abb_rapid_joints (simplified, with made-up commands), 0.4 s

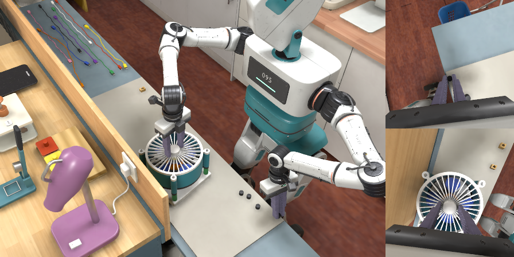R joints 108 17 -104 79 -71 85 -41, 508 -64 177, 0 0 -100, -98 -18 0, 54. L joints 103 61 -126 137 -110 82 -21, 304 301 29, 4 25 -97, 99 -16 0, 15. Torso joints 343. Base. Camera 1010 739 1272, -41 -56 -72, -81 58 1
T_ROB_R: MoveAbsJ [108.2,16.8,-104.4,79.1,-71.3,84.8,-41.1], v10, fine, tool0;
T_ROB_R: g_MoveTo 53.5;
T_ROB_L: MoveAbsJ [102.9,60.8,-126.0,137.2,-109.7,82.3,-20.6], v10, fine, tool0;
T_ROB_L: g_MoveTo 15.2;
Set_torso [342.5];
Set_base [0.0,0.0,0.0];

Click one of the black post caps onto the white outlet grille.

T_ROB_R: MoveAbsJ [109.4,17.1,-103.4,78.6,-70.4,86.6,-42.7], v50, fine, tool0;
T_ROB_R: g_MoveTo 25.5;
T_ROB_L: MoveAbsJ [105.4,61.5,-124.0,138.2,-106.0,84.5,-21.1], v50, fine, tool0;
T_ROB_L: g_MoveTo 0.0;
Set_base [-0.2,0.0,0.0];
